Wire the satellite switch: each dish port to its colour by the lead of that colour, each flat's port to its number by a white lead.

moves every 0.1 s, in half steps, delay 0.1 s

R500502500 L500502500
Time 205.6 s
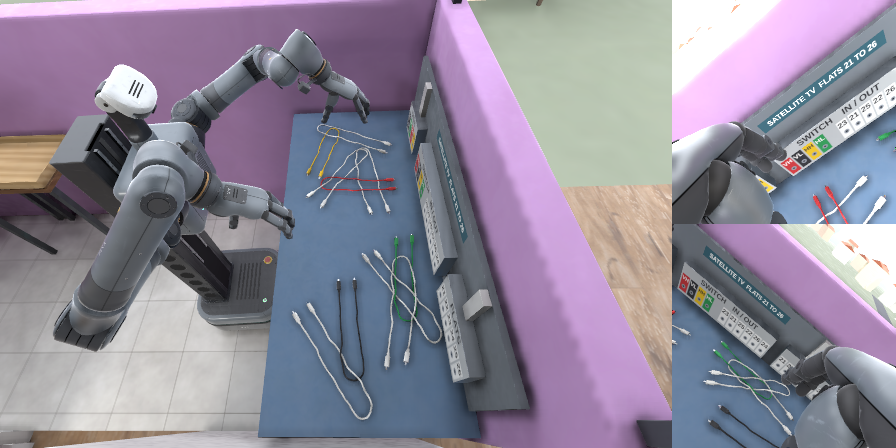C558 R454635338500600500600500506096t517487622i529606624m506607625r482607621e378641289 L499648437500600500400500495096t517513622i529394623m506393625r482393621e428643503

R500498500 L500498500
R500488500e500486500 L500488500e500486500
R500476500e500472500 L498476500e500472500
R498464502e500460500 L498464500e500460500
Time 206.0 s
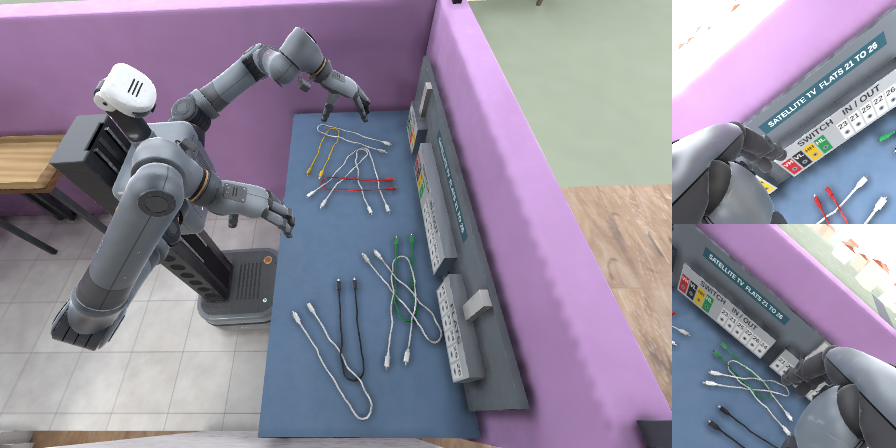C558 R454633338500600500600500506096t517487622i529606624m506607625r482607621e378640290 L499646437500600500400500495096t517513622i529394623m506393625r482393621e428642502

R498454502e498452502 L498454502e500454498
R498446500e497446504 L500446502e501450496
R500450500e497450504 L500452500e501452496
R500458500e500454502 L500456500e500456498
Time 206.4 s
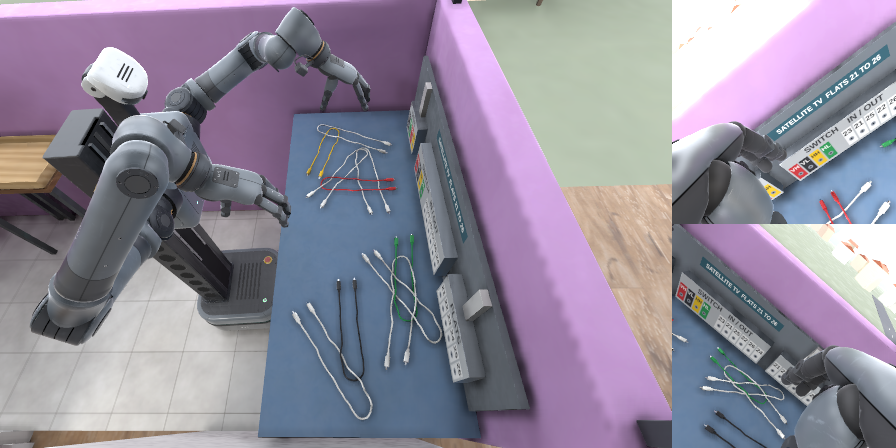C558 R454622338500600500600500506096t517487622i529606624m506607625r482607621e378630290 L499635437500600500400500495096t517513622i529394623m506393625r482393621e428633502

R500462500e500458500 L500462500e500458500
R500462500e500458500 L500462500e500458500
R500462500e500458500 L500462500e500458500
R500462500e500458500 L500462502e500458500
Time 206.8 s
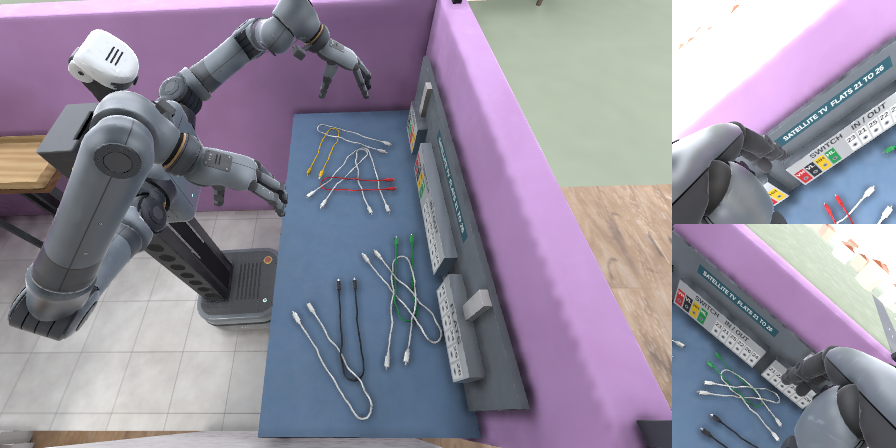C558 R454613338500600500600500506096t517487622i529606624m506607625r482607621e378620290 L499626437500600500400500495096t517513622i529394623m506393625r482393621e428623502

R500460500e500458500 L500460500e500458500
R500462500e500458500 L500462500e500458500
R500462500e500458500 L500462500e500458500
R500462500e500458500 L500462500e500458500
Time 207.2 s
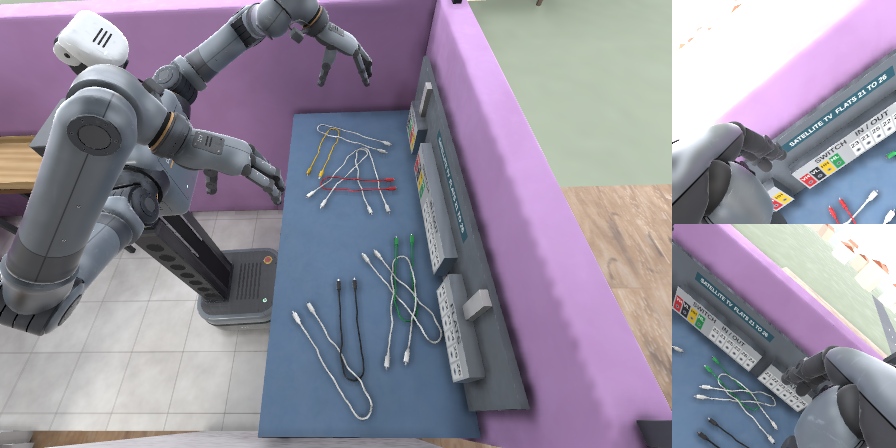C558 R454604338500600500600500506096t517487622i529606624m506607625r482607621e378611290 L499617437500600500400500495096t517513622i529394623m506393625r482393621e428614502

R498466500e500462498 L500464500e500460502
R498476500e503472494 L500476500e499466504
R500490500 L500490502
hold
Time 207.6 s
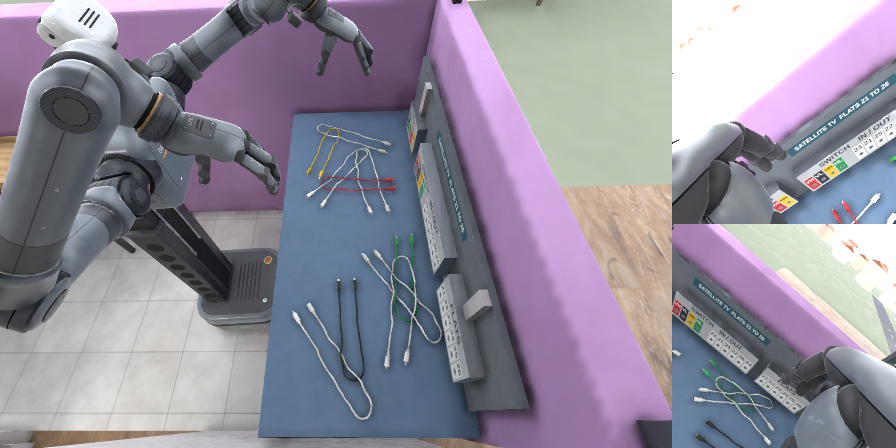C558 R454597338500600500600500506096t517487622i529606624m506607625r482607621e378604290 L499610437500600500400500495096t517513622i529394623m506393625r482393621e428606502

L500502500
hold
hold
hold
Lm500504500
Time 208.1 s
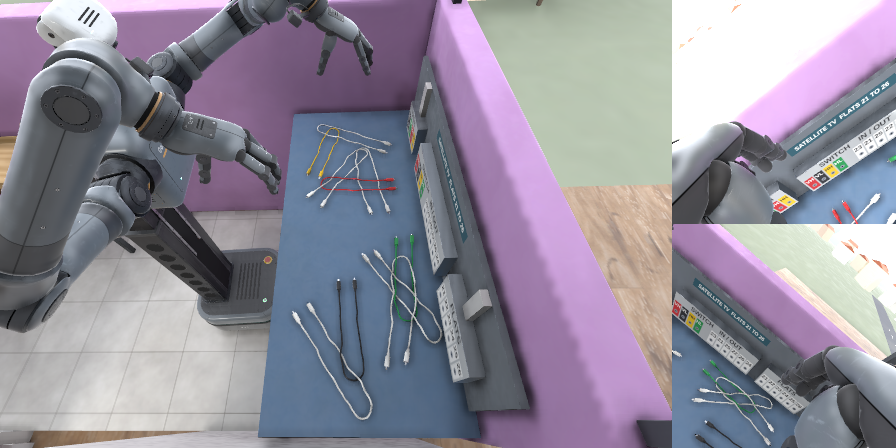C558 R454597338500600500600500506096t517487622i529606624m506607625r482607621e378604289 L499610437500600500400500495096t517513622i529394623m506393625r482393621e428606503

Lm500524498r501516502
Lm500550481r504543493
Li500501500m500554458r505561466
Lm500533458r503546449
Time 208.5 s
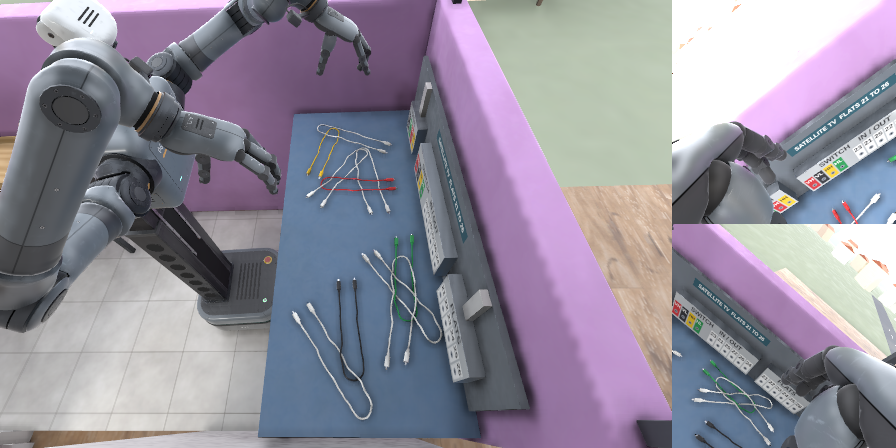C558 R454597338500600500600500506096t517487622i529606624m506607625r482607621e378604289 L499610437500600500400500495088t517513622i529394623m506422620r484414622e428605503

Lm500512475
Lr500504482
Lm500501495r500501493
Lr500500495
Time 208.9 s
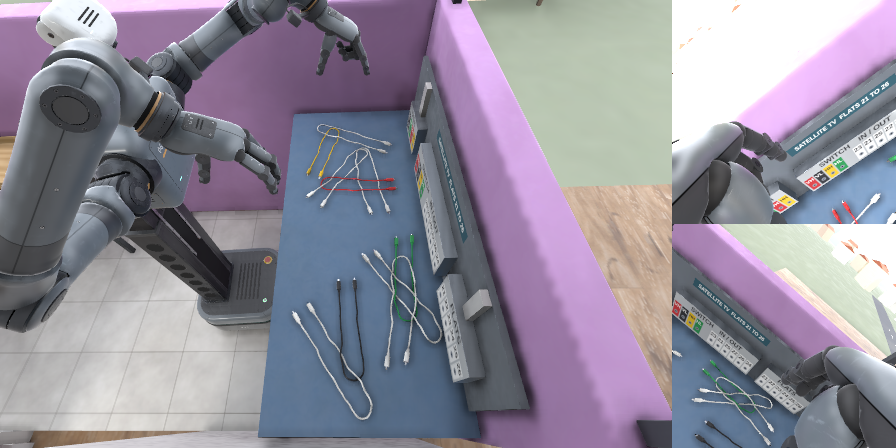C558 R454597338500600500600500506096t517487622i529606624m506607625r482607621e378603289 L499610437500600500400500495071t517513622i529395624m506456579r487460572e428605503

Rm500496500
Rm500476498r501485501
Rm500450481r504457493
Ri500499500m500446457r505439466
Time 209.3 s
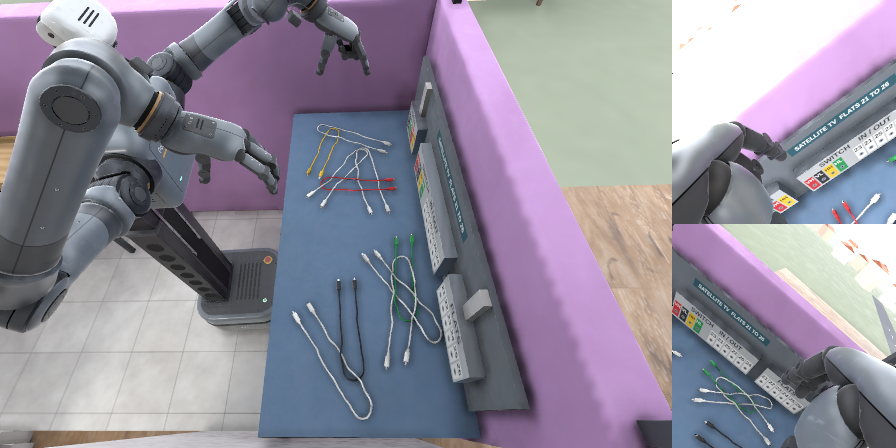C558 R454597338500600500600500506096t517487622i529606623m506598625r482603622e378603289 L499610437500600500400500495071t517513622i529395624m506456575r487460567e428605503

Rm500467458r503453449
Rm500488475
hold
Rm500499495r500499494
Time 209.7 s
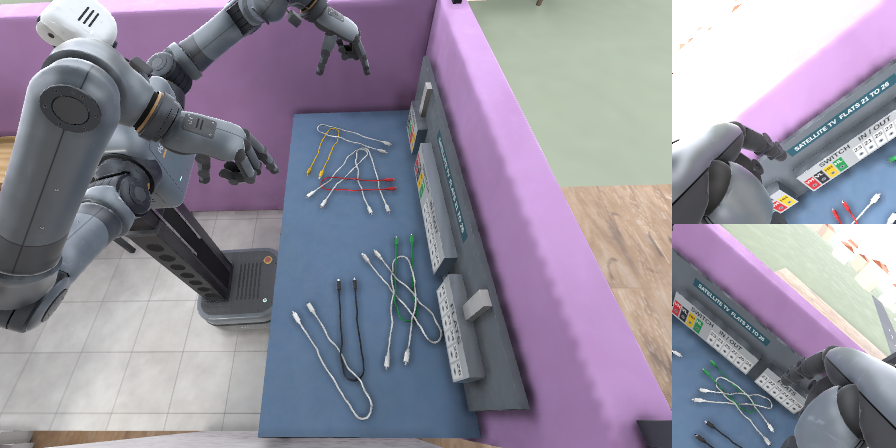C558 R454597338500600500600500506071t517487622i529605624m506545580r487540575e378603289 L499610437500600500400500495071t517513622i529395624m506456575r487460567e428605503

Rr500501495
L500500500
L504496499499502496500
L511490496500504488500
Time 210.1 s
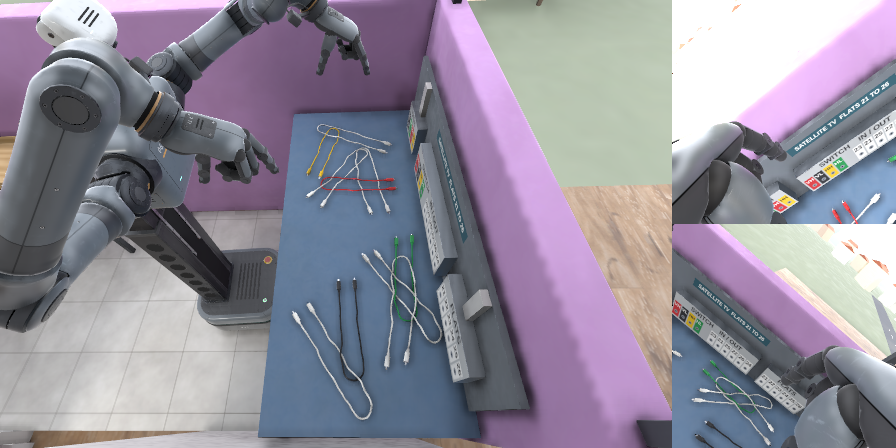C558 R454597338500600500600500506071t517487622i529605624m506544575r487540567e378603289 L499610437500600500400500495071t517513622i529395624m506456575r487460567e428605503

L517482495501506482500
L522472492500508476500
L527462489502512470500
L529452485503514464500
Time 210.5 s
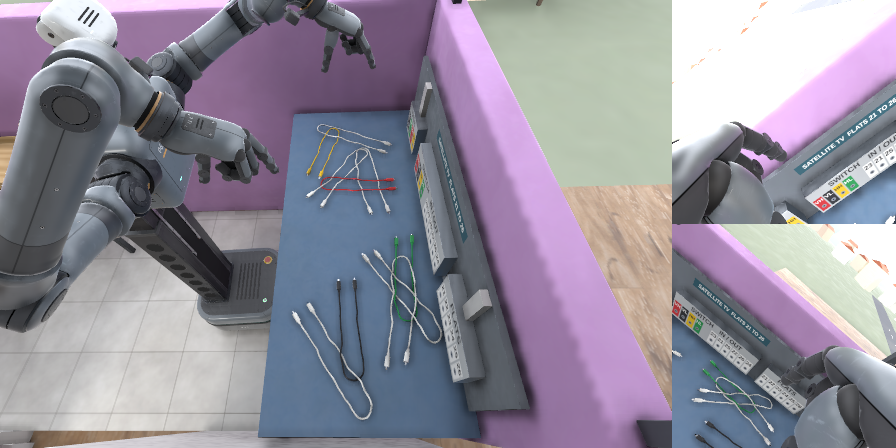C558 R454597338500600500600500506071t517487622i529605624m506544575r487540566e378603289 L503606435513599500401513500071t517513622i529395624m506456575r487460567e427605503

L528442483504518458500
L524430478507522450500
L519420475510524445500
L512412470513526439500
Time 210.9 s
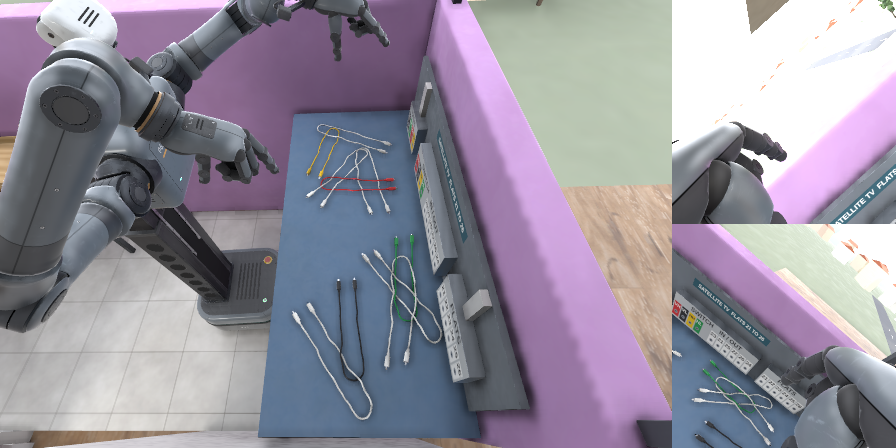C558 R454597338500600500600500506071t517487622i529605624m506544575r487540566e378603289 L510592432542591499410542513071t517513622i529395624m506456575r487460567e427606504

L506414469516528436500
L501428472518528438500
L497448475521530441500
R500502502 L490466476525532442500e489528526
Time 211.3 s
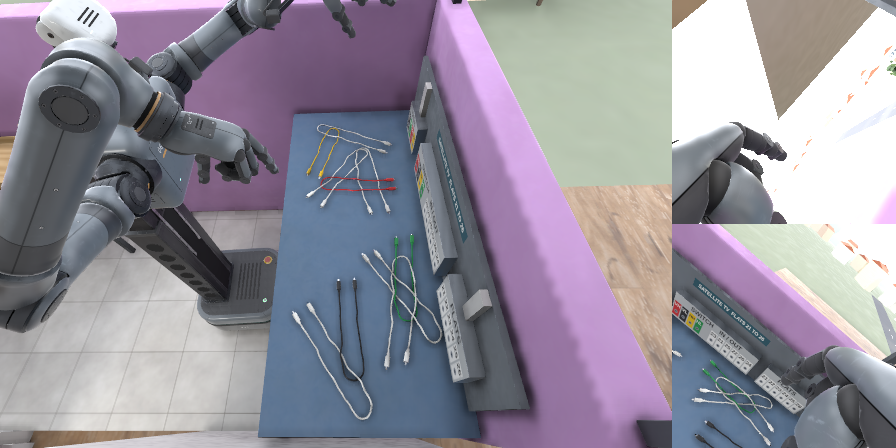C558 R454597338500600500600500506071t517487622i529605624m506544575r487540566e378603289 L513573425577564497441573535071t517513622i529395623m506456575r487460567e426607506

L479480472529532442500e487528528
L466494465535534443500e487532528
L453510457543536441500e487534526
L444526449554536437500e488530522
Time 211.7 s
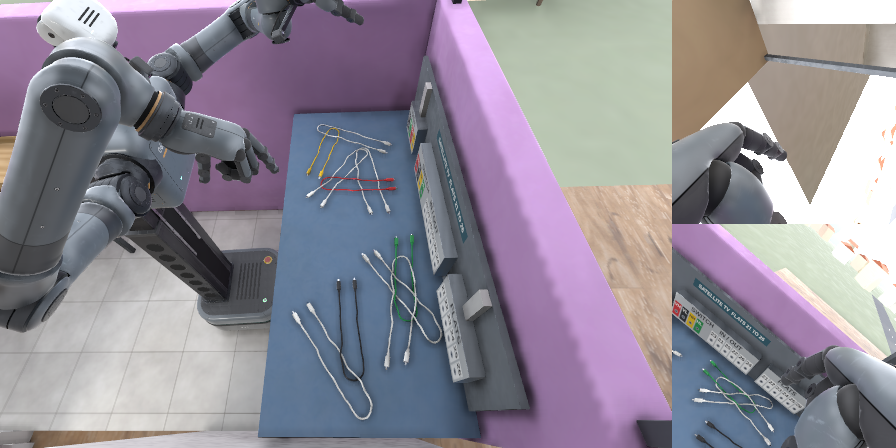C558 R454597338500600500600500506071t517487622i529605624m506544575r487540566e378603289 L509566418595528486486578562071t517513622i529395623m506456575r487460567e424613511

L438544442567534433500e491524515
L436566439576532431500e492518513
L435592443582532432500
L439622454588532433500
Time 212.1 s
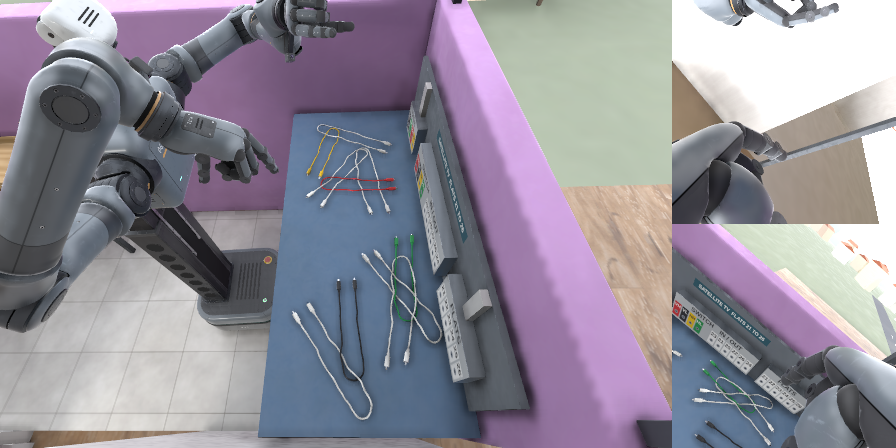C558 R454597338500600500600500506071t517487622i529605624m506544575r487540566e378604289 L495573405594491466535535587071t517513622i529395623m506456575r487460567e421619515

L447648470591534438500e489516514
L456670488594534442500e492518511
L467684512597534451500e490510512
L477690536597534457500e490508510
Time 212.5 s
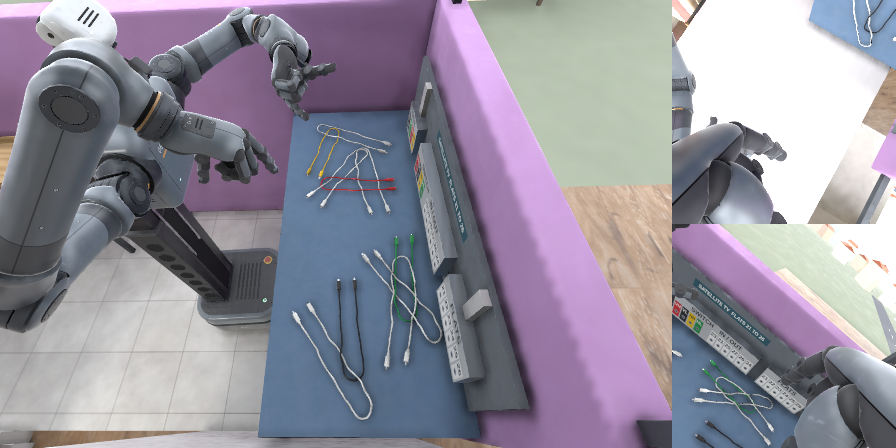C558 R454597338500600500600500506071t517487622i529605624m506544575r487540566e378604289 L482603397574483435553456573071t517513622i529395623m506456575r487460567e419622518

L484688562596532463500e490510508
L490684586597530471500e490508508
L496672607597528479500e493508507
L496664621596526487500e495510505
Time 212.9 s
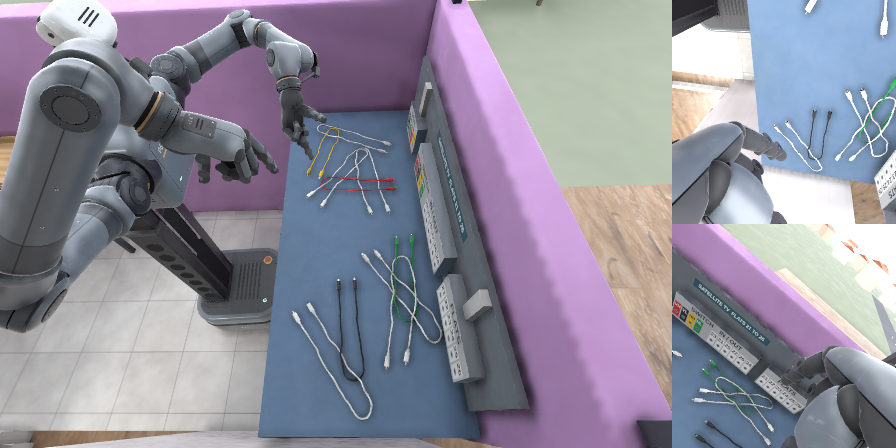C558 R454597338500600500600500506071t517487622i529605624m506544575r487540566e378603289 L478644409556517419542410510071t517513622i529395623m506456575r487460567e416625521

L490658622591522494500e497510504
L477648612581518501500e502512498
L471634600575514504500e507520497
L468614594569512503500e509522496
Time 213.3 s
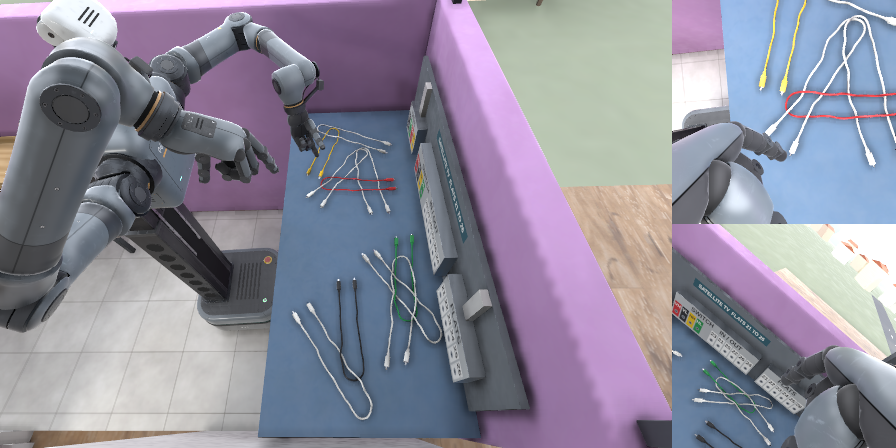C558 R454597338500600500600500506071t517487622i529605624m506544575r487540566e378604289 L475679435545563436532422446071t517513622i529395623m506456575r487460567e414627523

L469594588561510501500e503518494
L473578582555510500500e502516498
L476560573549508499500e505512497
L478546561543508500500e505516495
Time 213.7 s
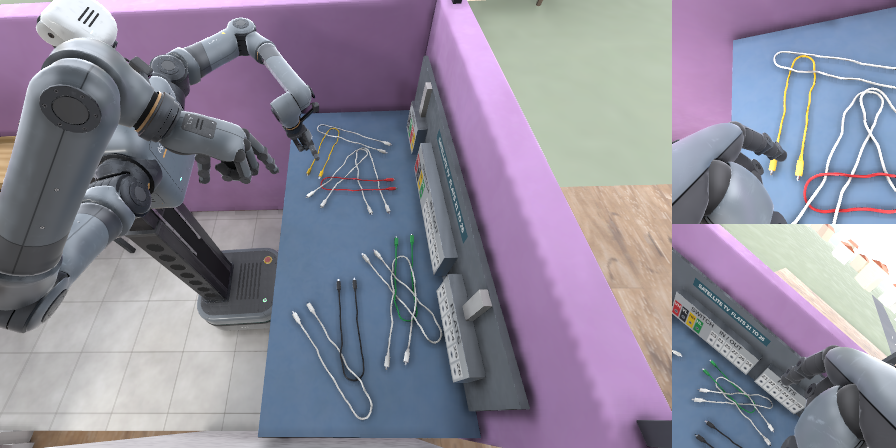C558 R454597338500600500600500506071t517487622i529605624m506544575r487540566e378603289 L469701456540586468526455414071t517513622i529395623m506456575r487460567e415632522

L482534552537506499500
L486524544531506498500
L490520535525504498500
L489514524520502500500e502510500
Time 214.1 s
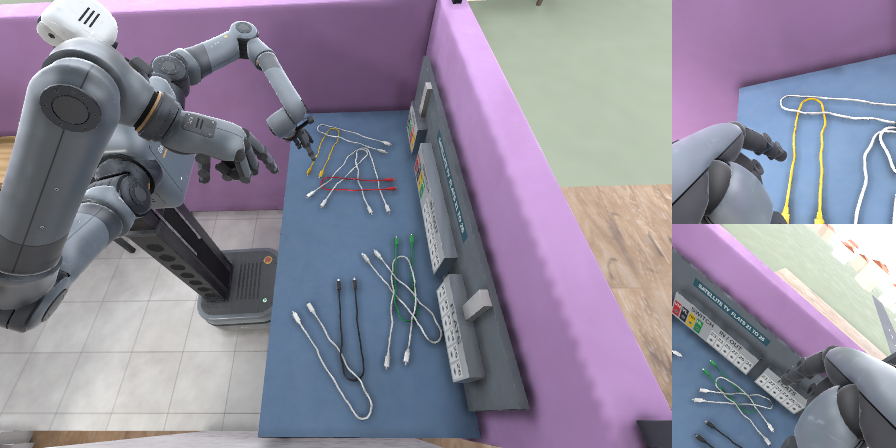C558 R454597338500600500600500506071t517487622i529605624m506544575r487540566e378603290 L466708469540591490521481404071t517513622i529395623m506456575r487460567e415634522

L493510517514502499500
L496508509
L499504504
L500502502502500500500
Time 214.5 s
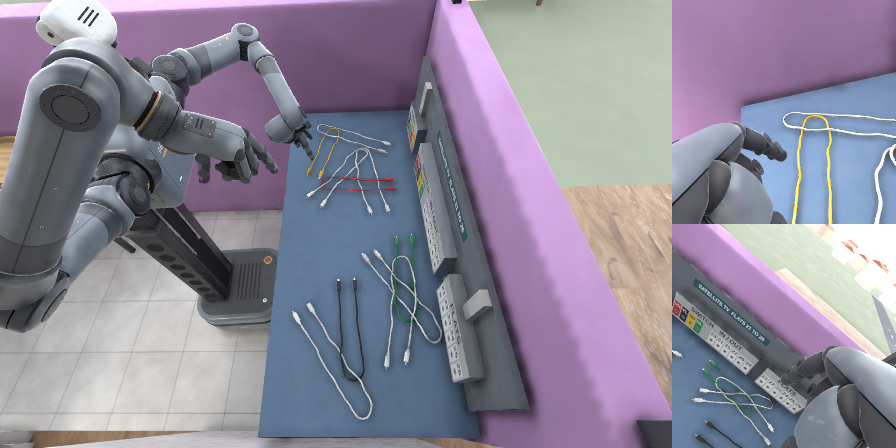C558 R454597338500600500600500506071t517487622i529605624m506544575r487540566e378603289 L464711474541591499519491402071t517513622i529395623m506456575r487460567e415635522

hold
hold
hold
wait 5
R502506498502504500500
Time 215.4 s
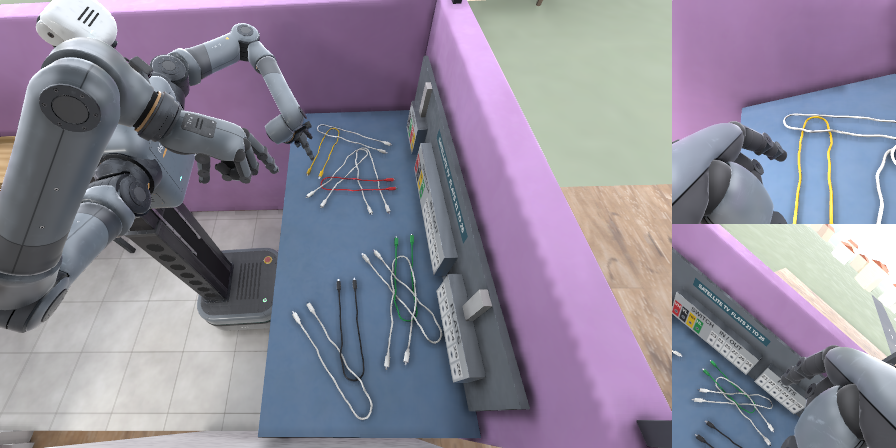C558 R454597338500600500600500506071t517487622i529605624m506544575r487540566e378603289 L464711474541591500519492402071t517513622i529395623m506456575r487460567e416635522

R507512497506508501500
R513518494510514502500
R520526491514520503500
R524536490518526503500
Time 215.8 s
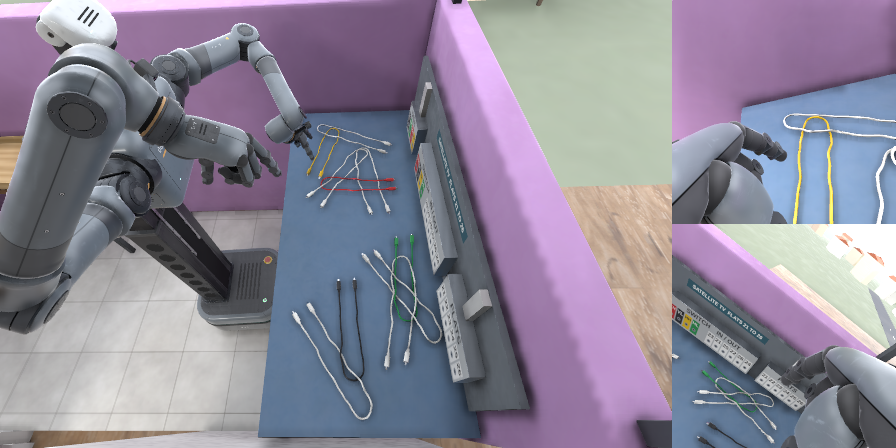C558 R455599338500600504600500500071t517487622i529605624m506544575r487540566e379605289 L464711474541591500519492402071t517513622i529395623m506456575r487460567e416635522

R530544493520532502500e514530490
R536550494524536502500e520532491
R540556501528540505500e524538490
R546564506529542505500e528538493 L500504500
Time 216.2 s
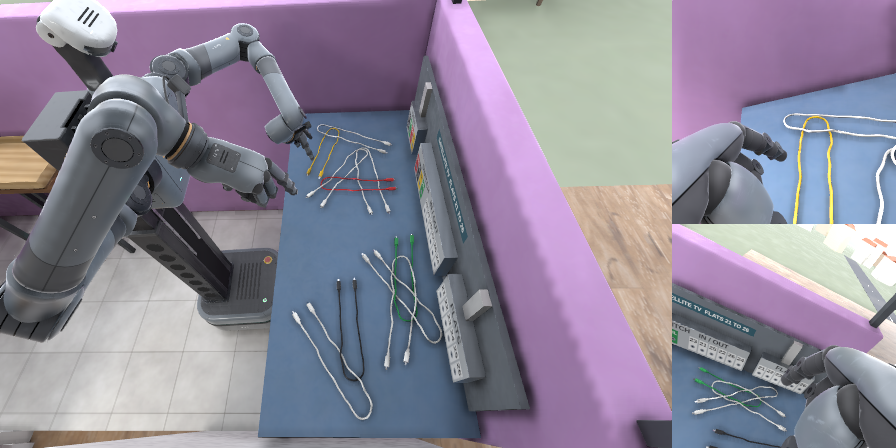C558 R462608337500598519597504478071t517487622i529605624m506544575r487540566e381611287 L464711474541591500519492402071t517513622i529395623m506456575r487460567e416636522

R548570517529544505500e531538496
R550576528529546505500e535542496
R550578540530546504500e546544502
R549578554532546504500e548544505 L500502500
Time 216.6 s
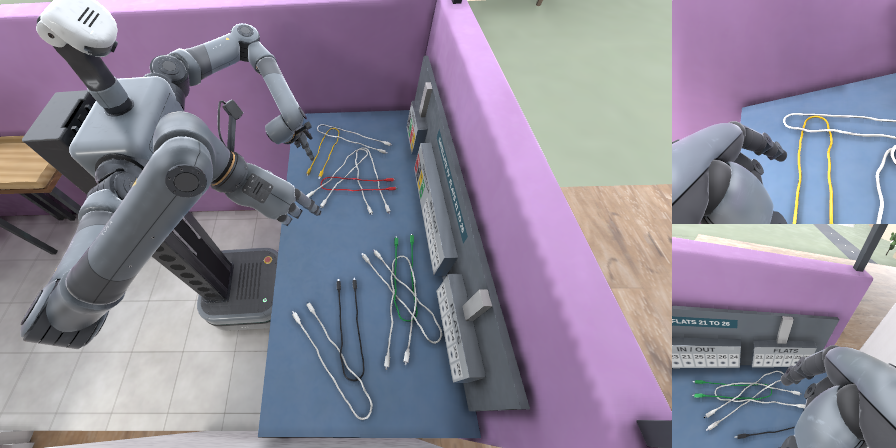C558 R472622341505592540585517450071t517487622i529605624m506544575r487540566e388619286 L464711474541591500519492402071t517513622i529395623m506456575r487460567e416636522

R546580568530544504500e555536512 L500502500
R541584577528544505500e560536517
R530600569521544510500e557532521
R518622548509544516500e549524521
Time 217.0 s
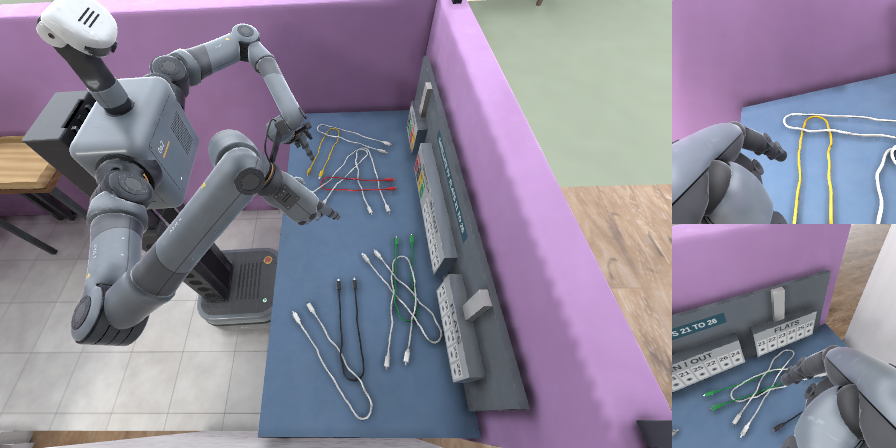C558 R482639356517581556564533431071t517487622i529605624m506544575r487540566e400628288 L464711474541591500519492402071t517513622i529395623m506456575r487460567e416636522

R505634525498542520500e539518517
R494636513490542521500e541514522
R486630508487540518500e539514521
R481620505484536511500e535512521
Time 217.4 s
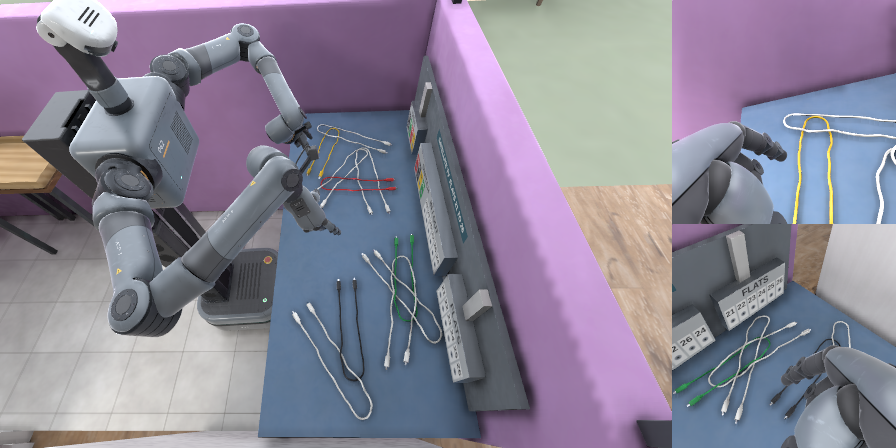C558 R484666364523584550535541416071t517487622i529605624m506544575r487540566e410632293 L464711474541591500519492402071t517513622i529395623m506456575r487460567e416636522

R475610502482532507500e532508522
R472596499481530505500e532506522
R469588494480528500500e532504524
R469578490480524496500e527506521
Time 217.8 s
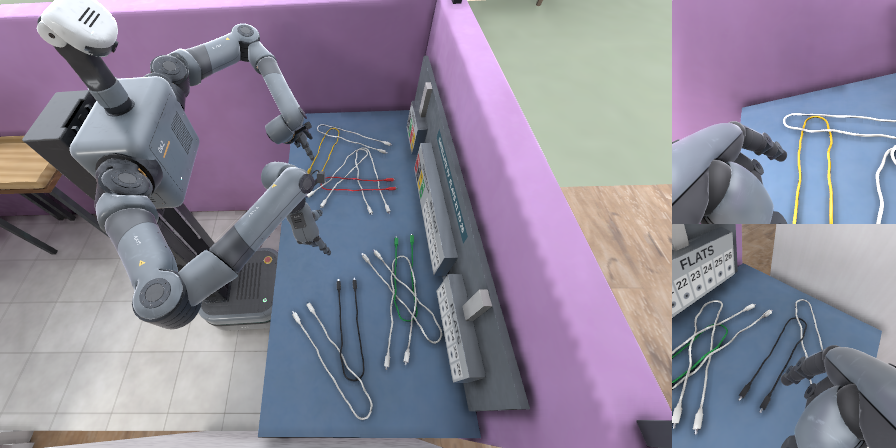C558 R479690364528590533510531405071t517487622i529605624m506544575r487540566e417635297 L464711474541591500519492402071t517513622i529395623m506456575r487460567e416636522

R472564487481518494500e523502519
R476554487483516495500e521502516
R478544486485514493500e517502515
R480534486487510494500e514498513
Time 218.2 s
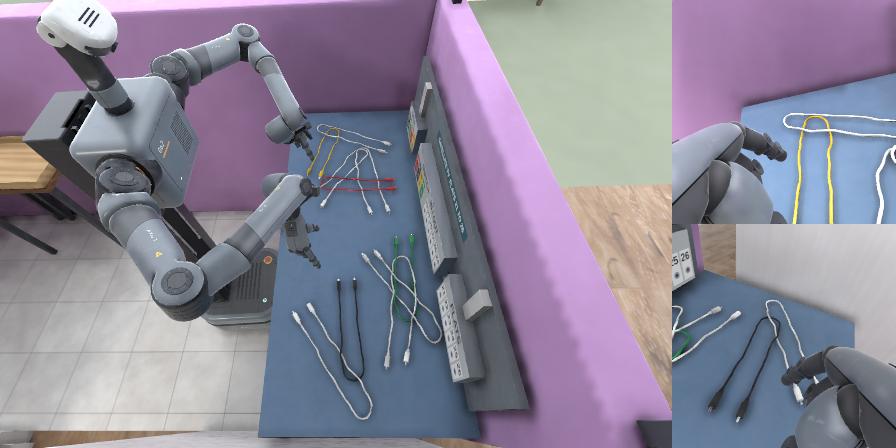C558 R473704361535592515497517402071t517487622i529605624m506544575r487540566e422636302 L464711474541591500519492402071t517513622i529395623m506456575r487460567e416636522

R486526489489508494500e512500510
R487520492491506494500e510500510
R493512495
R496508497498502500500
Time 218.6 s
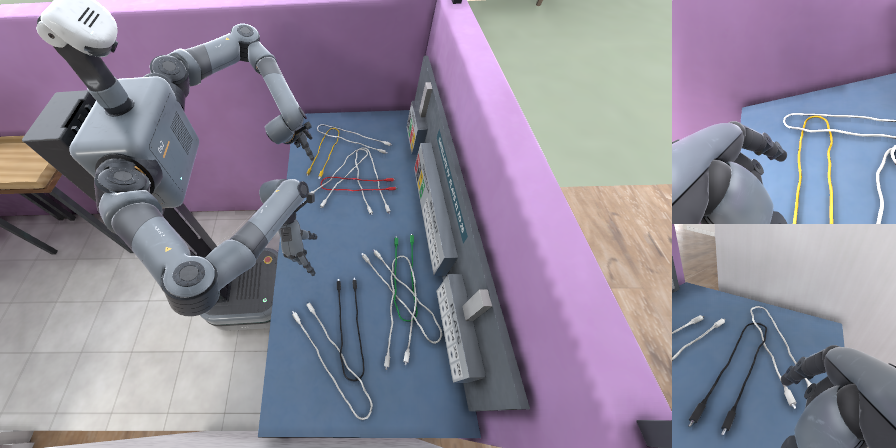C558 R470710358540591505491510401071t517487622i529605624m506544575r487540566e425636304 L464711474541591500519492402071t517513622i529395623m506456575r487460567e416636522

hold
hold
hold
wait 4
B501500498
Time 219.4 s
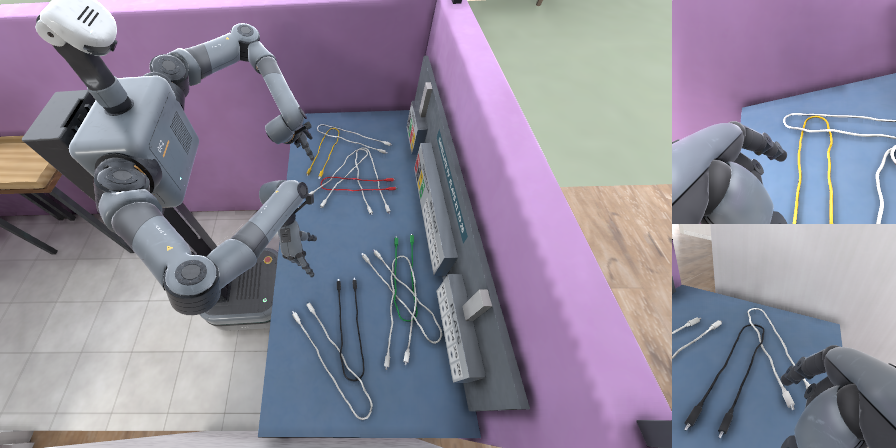C558 R470711357541591504490509401071t517487622i529605624m506544575r487540566e425636304 L464711474541591500519492402071t517513622i529395623m506456575r487460567e416635522

B503500490
R500504500 B507500477
R500504498 B511500462
L505502495500500500500 B515499450
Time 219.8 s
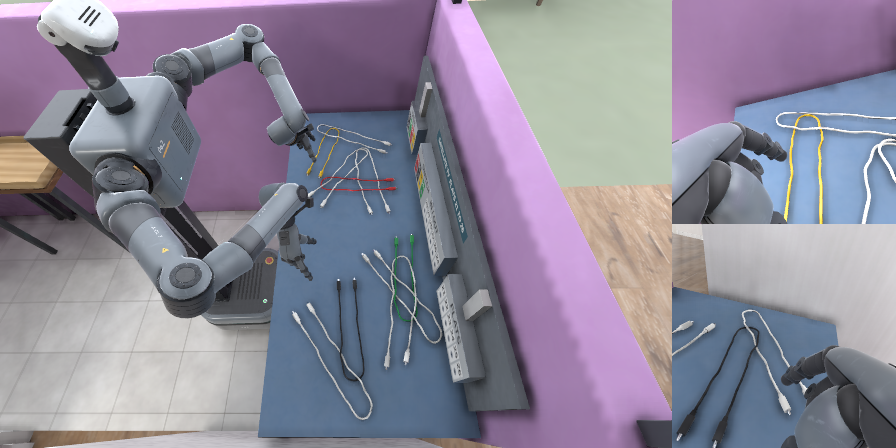C558 R469710353541591502486508401071t517487622i529605624m506544575r487540566e424636303 L468711469541591498515492401071t517513622i529395623m506456575r487460567e420635520

B518499441
R501504496 B520499435
L498502498 B521499430
L498502500 B522498425
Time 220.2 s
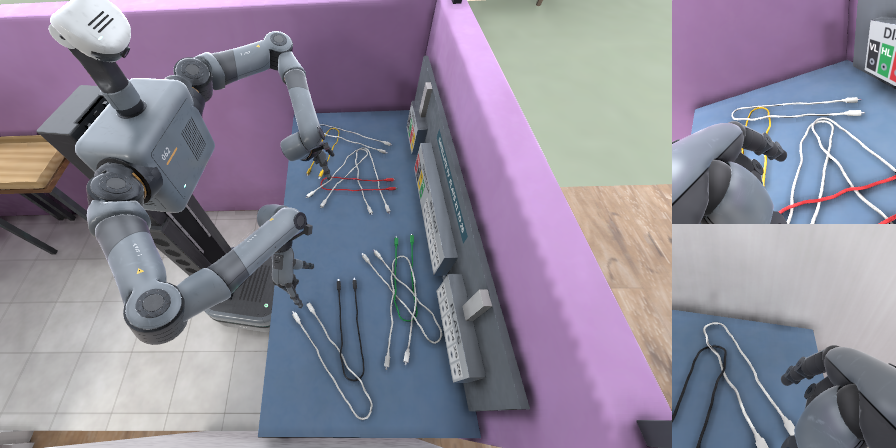C558 R465711332540591495468509405071t517487622i529605624m506544575r487540566e412636291 L486711446540591491497492400071t517513622i529395623m506456575r487460567e445635506

B523498422
R498502498 B524498423
B523498427
B521498432
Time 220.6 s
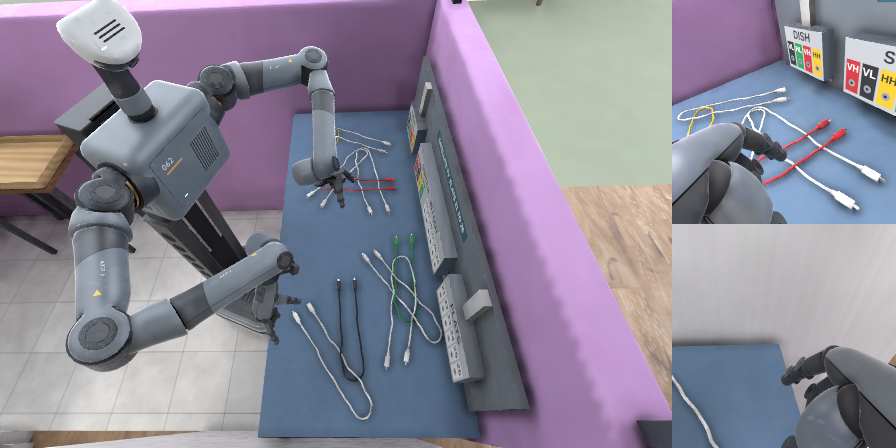C558 R454711306538591486448509415071t517487622i529605624m506544575r487540566e393636280 L500711413537591482474492404071t517513622i529395623m506456575r487460567e474636481

B518499440
B516499449
B513499459
B509499470
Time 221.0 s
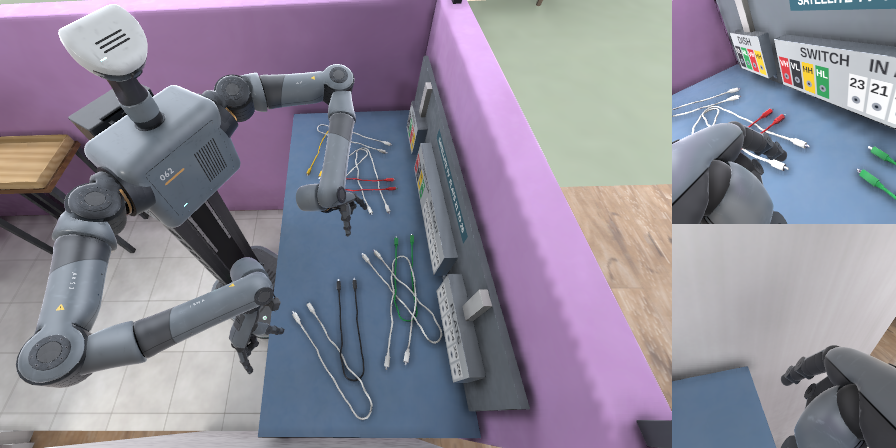C558 R442711290535591479434509426071t517487622i529605624m506544575r487540566e376636274 L506711387533591476458492410071t517513622i529395623m506456575r487460567e494636456

R502502502 L500502502 B505499484
R503500505 L499502506 B503500497
B503500510
B507500523
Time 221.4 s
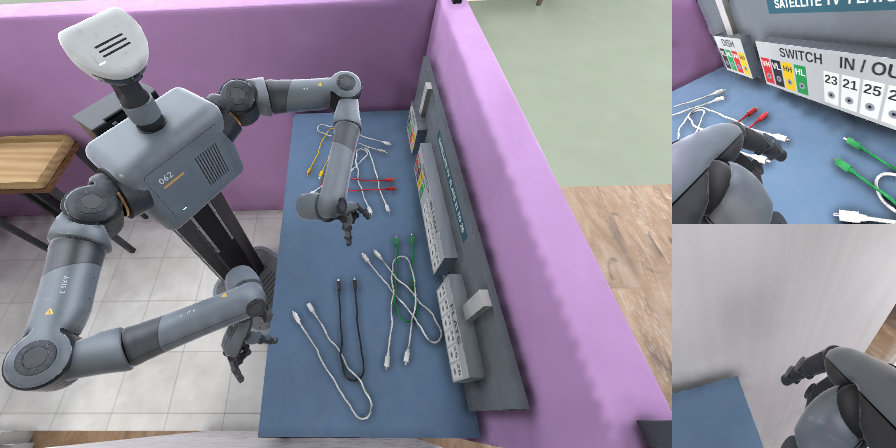C558 R439711286534591478431509428071t517487622i529605624m506544575r487540566e371636272 L507711380532591475454492412071t517513622i529395623m506456575r487460567e499636448

B511500537
L506504501 B516500550
R506504499 B519501561
B522501569
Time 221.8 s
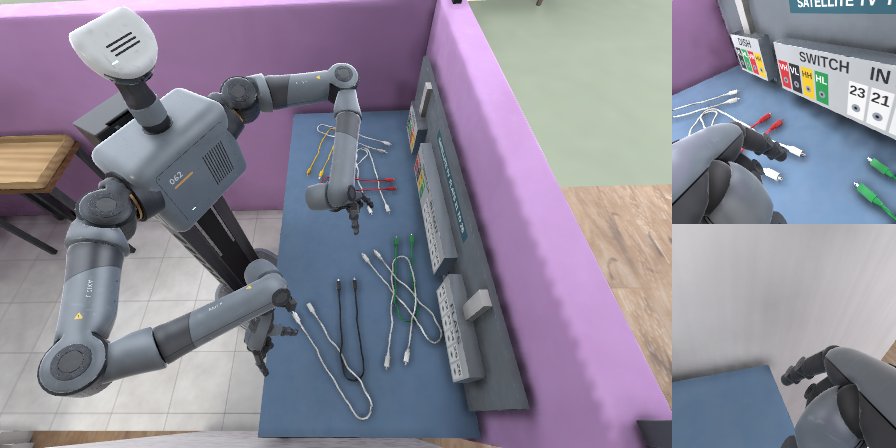C558 R456711291537591482439509421071t517487622i529605624m506544575r487540566e387636270 L513711393535591479464492407071t517513622i529395623m506456575r487460567e498635457

R503502505498498500500 B523501576
B524502578
R500502502500500500500 L498502502 B525502581
B524502578
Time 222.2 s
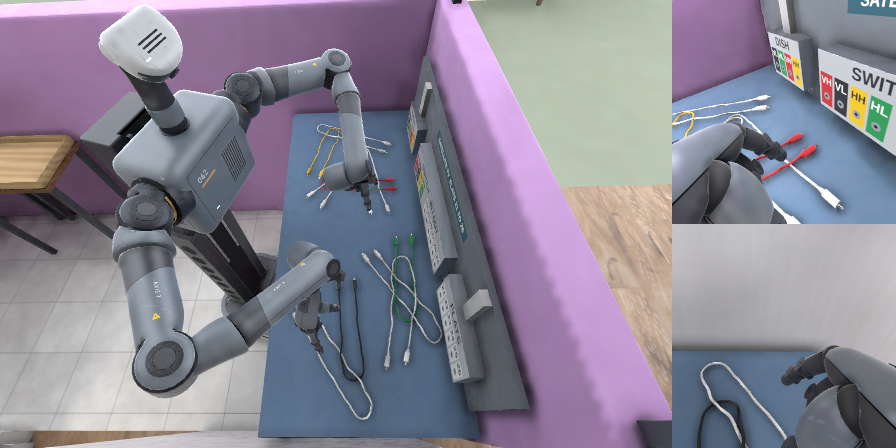C558 R488711306540591490459508409071t517487622i529605624m506544575r487540566e423636270 L521711418539591487485492401071t517513622i529395623m506456575r487460567e492635476

R500502500 B523502573
B521502567
B518501558
L498500500 B515501546
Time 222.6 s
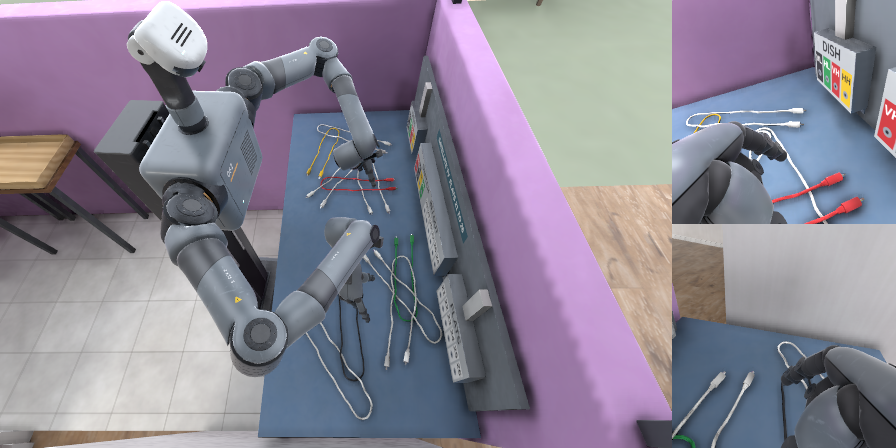C558 R514711327541591499478508403071t517487622i529605624m506544575r487540566e460636278 L523711443540591495506492401071t517513622i529395623m506456575r487460567e481635494

R496500497 B511501534
R497502495 L499500496 B507501521
R497502495
L499500496
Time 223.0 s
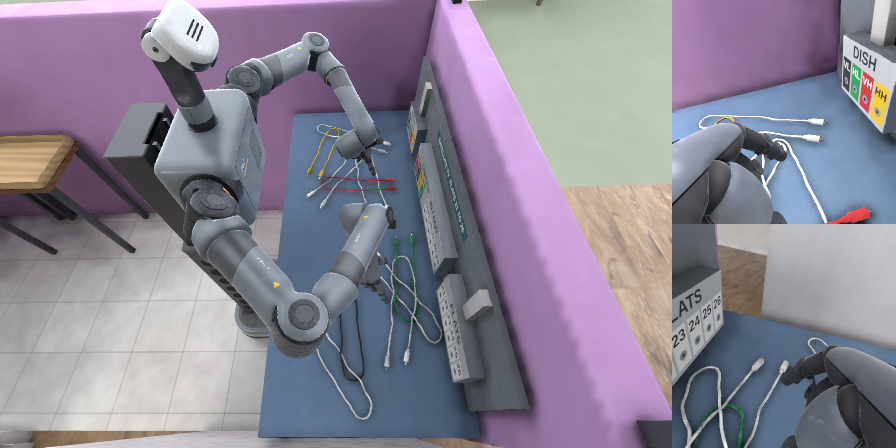C558 R524711337541591503487508401071t517487622i529605624m506544575r487540566e477636285 L522711453541591498516491402071t517513622i529395623m506456575r487460567e475635502

R496500497
hold
hold
hold
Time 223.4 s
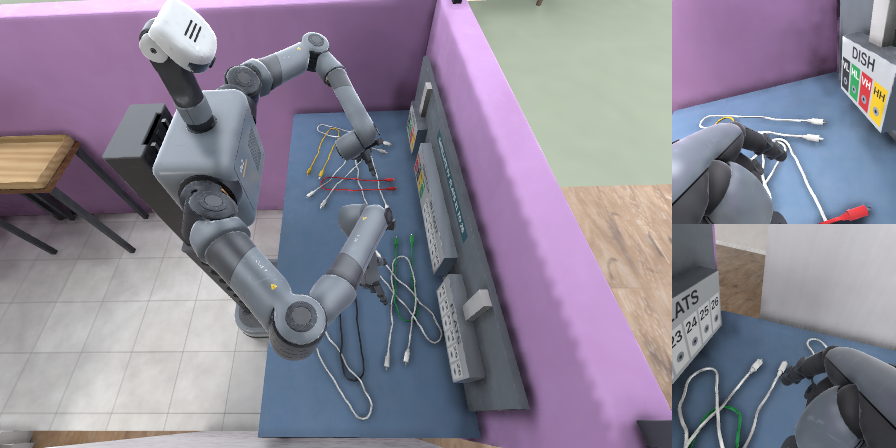C558 R523711336541591503487509401071t517487622i529605624m506544575r487540566e476636285 L522711452541591499515492401071t517513622i529395623m506456575r487460567e475635502

hold
hold
Li500501501 B500500500
L502506500500498500500t500494502i499511502
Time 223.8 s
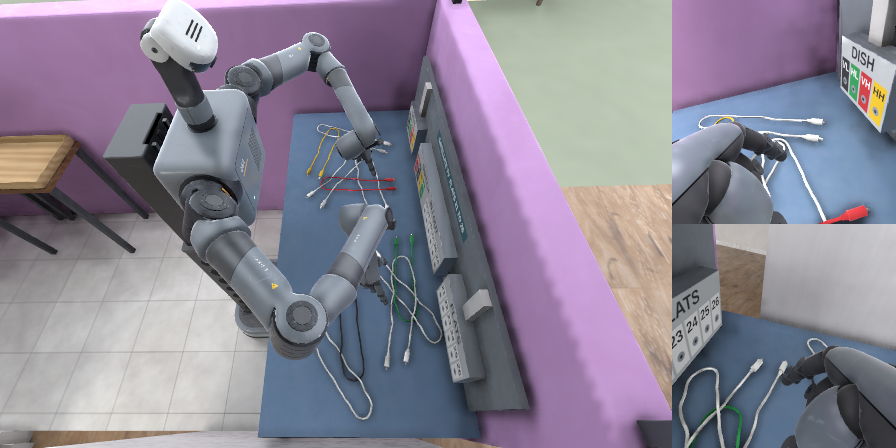C558 R523711336541591502487509401071t517487622i529605624m506544575r487540566e476636285 L522711452541591498515492401071t517513622i529395624m506456575r487460567e475635502

L506512503t500489502i499517500
L507518505500496500500t500488501i499513498
L509522506500494500500t500489499i499510492
L509522506500494500500t500490494i499510486
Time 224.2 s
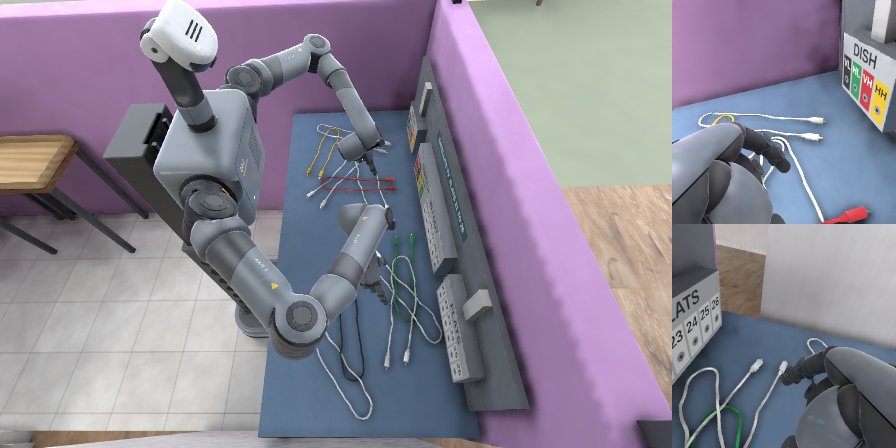C558 R523711336541591502487509401071t517487622i529605624m506544575r487540566e476636285 L523713453541591500518492402050t517501624i527412623m506456575r487460567e476637501

L509522506500494500500t500488486i499511487
L509520506502494500500t500489485i499510492
L509520506502494500500t500490490i499510498
L509522504500494500500t500490496i499511500
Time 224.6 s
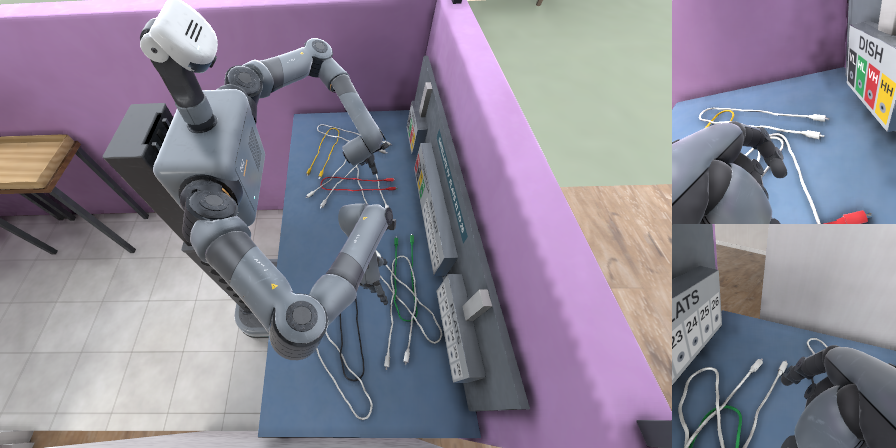C558 R523711336541591502487509401071t517487622i529605624m506544575r487540566e476636285 L525717454541591502522492403028t517486610i526427609m506456575r487460567e477639500

L509522504500494500500t500489499i499507500
L509522506500494500500t500490500i500505500
L507522505500494498500t500493500i500503500
L509522506500494498500t500500499i500504499m500500499
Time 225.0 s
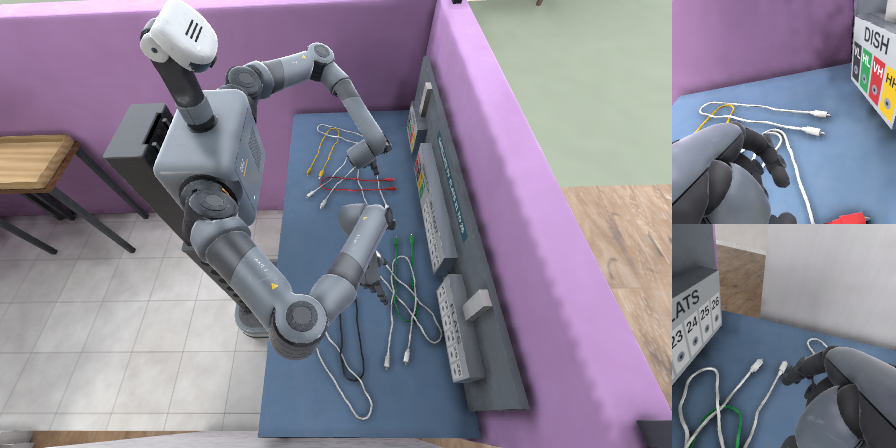C558 R523711336541591502487509401071t517487622i529605624m506544575r487540566e476636285 L527722456540591504527493404011t517473608i525436609m506456575r487460567e478642498

L509522506500494500500t501492496i499514493m500500497r500499498
L509522504500494500500t500501500i500501500m500501500r500499500
L509522506500494500500t500499501i501496502m500500501
L507522505500494500500r500500501
